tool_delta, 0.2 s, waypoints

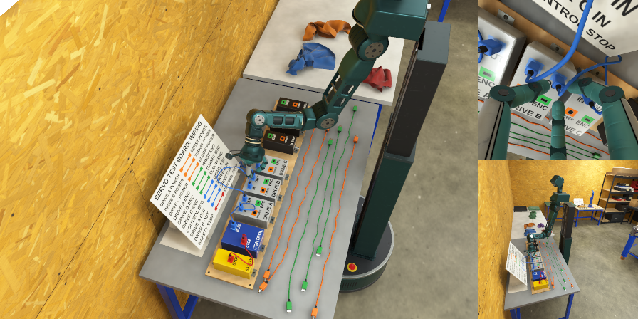R -15 1431 1080, 0 100 0, 31 0 95, 28, tips 0 -22 152, 19 11 152, -19 11 152. Base. Camera 1556, -4 78 62, 100 5 0

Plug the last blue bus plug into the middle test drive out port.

R500500502500500500501t500500500i500500500m500500500 B500500500
